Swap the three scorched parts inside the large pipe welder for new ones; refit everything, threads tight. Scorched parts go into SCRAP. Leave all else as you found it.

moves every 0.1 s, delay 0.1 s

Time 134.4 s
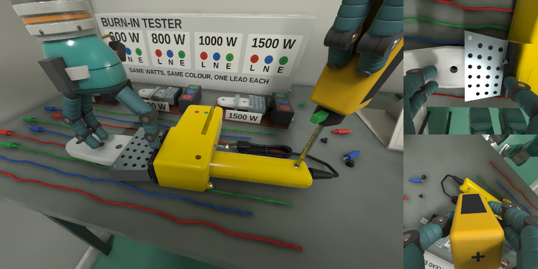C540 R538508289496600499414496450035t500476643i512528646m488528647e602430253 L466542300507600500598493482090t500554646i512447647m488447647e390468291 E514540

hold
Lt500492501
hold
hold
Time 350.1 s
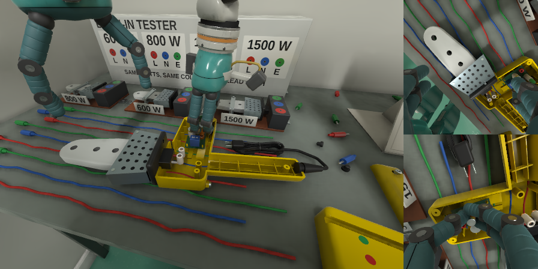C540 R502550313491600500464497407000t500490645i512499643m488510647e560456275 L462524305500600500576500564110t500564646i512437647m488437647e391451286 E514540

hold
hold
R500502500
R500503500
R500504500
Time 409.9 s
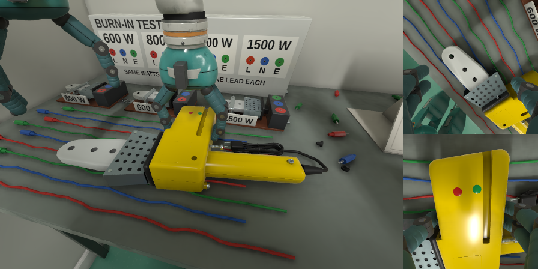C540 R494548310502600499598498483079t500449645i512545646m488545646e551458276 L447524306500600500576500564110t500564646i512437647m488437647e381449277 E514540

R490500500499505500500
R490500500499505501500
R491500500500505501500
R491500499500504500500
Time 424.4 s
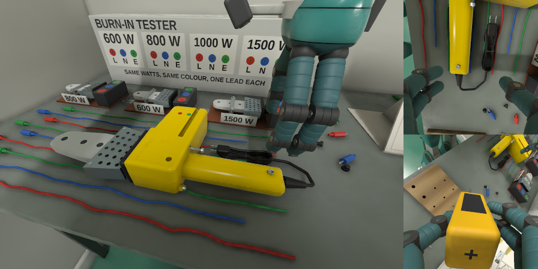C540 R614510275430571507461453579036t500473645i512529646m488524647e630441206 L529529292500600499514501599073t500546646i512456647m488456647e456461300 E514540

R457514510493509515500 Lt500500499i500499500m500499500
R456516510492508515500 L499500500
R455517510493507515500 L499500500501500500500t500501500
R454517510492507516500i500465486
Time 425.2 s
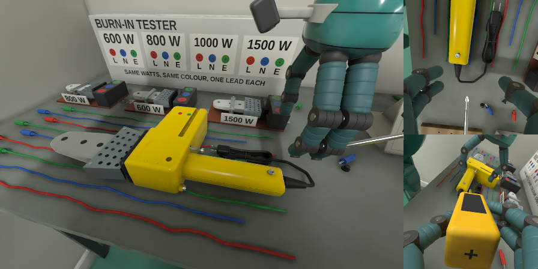C540 R575523284408537512498465594036t500473645i512529646m488524647e628453222 L530529292500600500513500599074t500547646i512456647m488455647e457461300 E514540

R451520510491504515500e491529528
R453521510492503514500
R458526508493502511500
R470525506496501507500
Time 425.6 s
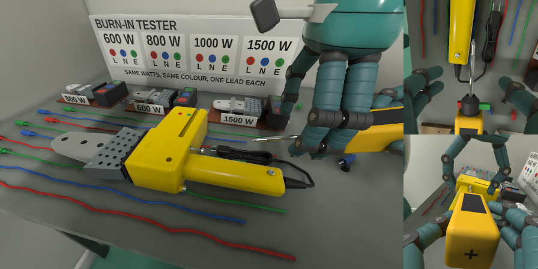C540 R554533288403519513509479597036t500473645i512529646m488524647e623468235 L530530292500600500513500599074t500547646i512456647m488455647e457461300 E514540

R484523504
R493514501
R498504500
hold
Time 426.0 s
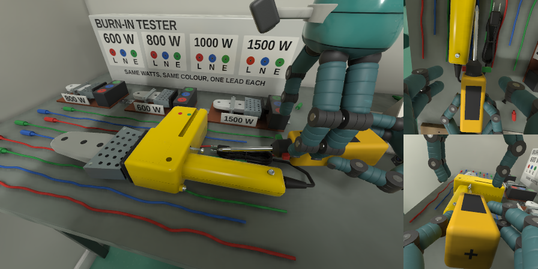C540 R547541289402515513510482598036t500473644i512529646m488524647e621474238 L530529292500600500513500599074t500547646i512456647m488455647e457461300 E514540

hold
L488500500500505500500t500504500i500495500m500495500
L475500500500510500500t500512500i500487500m500487500
L465500500500514500500t500520500i500479500m500479500
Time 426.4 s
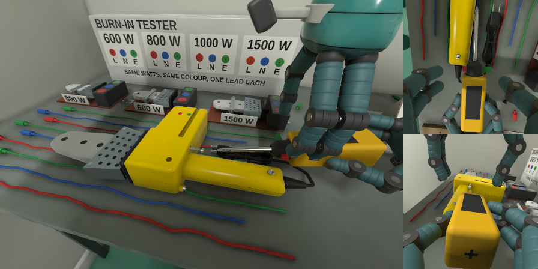C540 R547541289402515513510482598036t500473644i512529646m488524647e621474238 L526529292500600500518500598078t500548646i512453647m488453647e452461301 E514540

L460500500500516500500t500522500i500479500m500479500e462494505
L457500502500517500500i500483500m500482499
L458499502500518500500t500509500i500489499
L462499503499518500500t500505500i500495500
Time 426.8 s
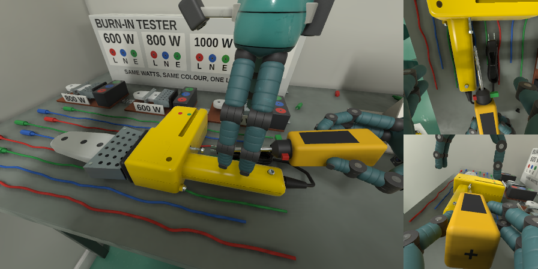C540 R547541289402515513510482598036t500473644i512529646m488524647e621474238 L506529292500600500545500589126t500572646i512428647m488427647e434458302 E514540

Rt500540480 L466500504499518500500i500498500
L469500505500518500500
L471500505500517501500
L472500506500517501500
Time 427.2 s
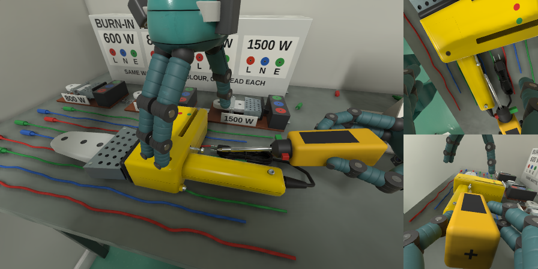C540 R547541289402515513510482598036t500473645i512529646m488524647e621474238 L492529294500600500567500574126t500575646i512426647m488426646e419458300 E514540

L473500507500518500500
L474500508500518500500
L474500508500518500500
L474500508500517500500
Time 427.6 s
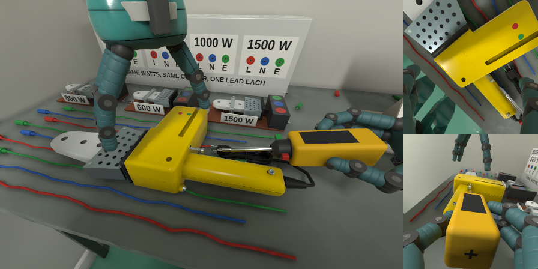C540 R547541289402515513510482598036t500473645i512529646m488524647e621474238 L482529297500600500583500556126t500575646i512426647m488426646e407457296 E514540

L475500508500517500500e477494490
L476501509500518500500e480494490
L477501510500518500500
L475503509500518500500
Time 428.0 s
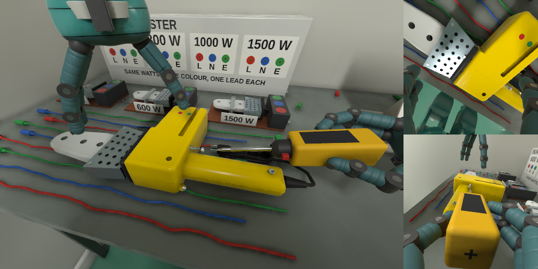C540 R547540289402515513510482598036t500473645i512529646m488524647e621473238 L469529301500600500596500528126t500575646i512426647m488426646e398454291 E514540

L473506509500518500500
L470510509500518500500
L468513509501517500500
L468515509501517500500
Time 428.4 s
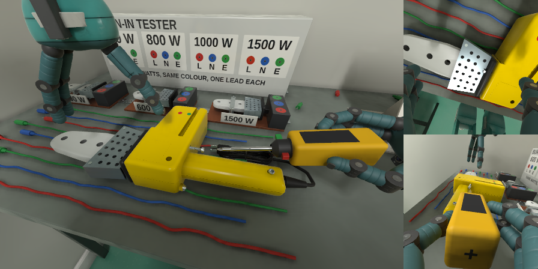C540 R547540289402515513510482598036t500473645i512529646m488524647e621474238 L458533304500600499600500504126t500575646i512426647m488426646e388455285 E514540

L470514508500517500500
L476511507500514500500
L484508505500510500500
L492505502
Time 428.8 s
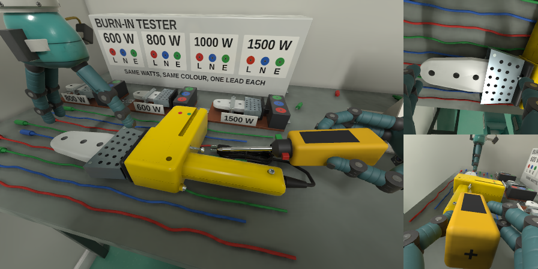C540 R547540289402515513510482598036t500473645i512529646m488524647e621473238 L446538307500600500598500482126t500575646i512426647m488426646e381456280 E514540

hold
hold
hold
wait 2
L501499500
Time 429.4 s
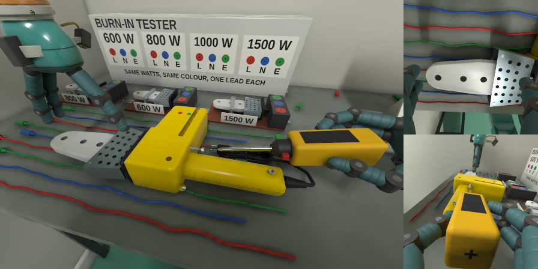C540 R547540289402515513510482598036t500473645i512529646m488524647e621473238 L445539308500600500598500480126t500575646i512426647m488426646e381456279 E514540

hold
hold
hold
L502505497500501500500
L505509494
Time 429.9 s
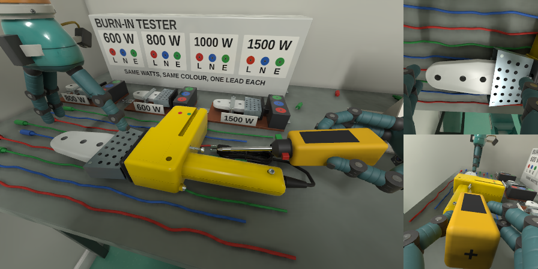C540 R547540289402515513510482598036t500473645i512529646m488524647e621473238 L445539308500600500598500480126t500575646i512426647m488426646e381456280 E514540

Rt500539481i500465485m500465483 L504510495
L503509497501500500500e503501503
L502507498
L502505499
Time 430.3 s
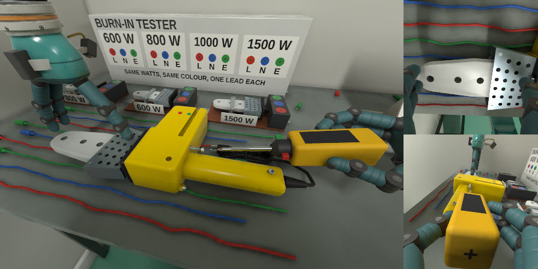C540 R547540289402515513510482598036t500473645i512528646m488524646e621473238 L447543306500600500598500479126t500575646i512426647m488426646e383457281 E514540

L502503500
L502501499
hold
L501500500
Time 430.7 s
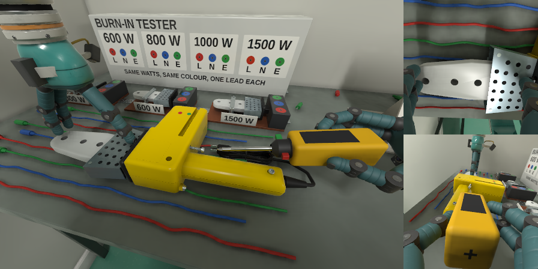C540 R547540289402515513510482598036t500473645i512528646m488524646e621473238 L448544305500600501598500479126t500575646i512426647m488426646e383458282 E514540

Lt500500499
Lt500501499
hold
hold
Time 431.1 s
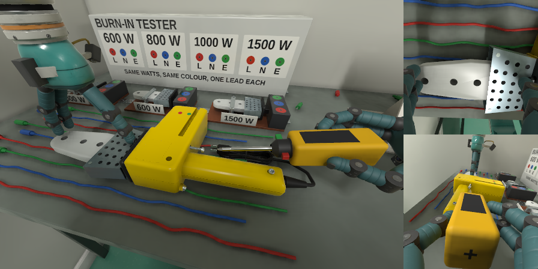C540 R547540289402515513510482598036t500473645i512528646m488524646e621473238 L448544306500600500598500479126t500574646i512426647m488426646e383458282 E514540

L501500500
Lt500502499
L501500501
hold
L501500501
L501500502t500503499
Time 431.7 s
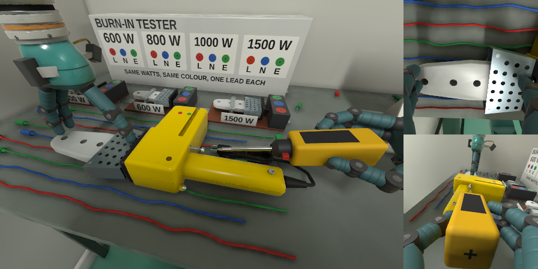C540 R547540289402515513510482598036t500473645i512528646m488524646e621473238 L448544306500600500598500479126t500574646i512426647m488426646e384458282 E514540

L501500502
hold
hold
L500500500t500504498
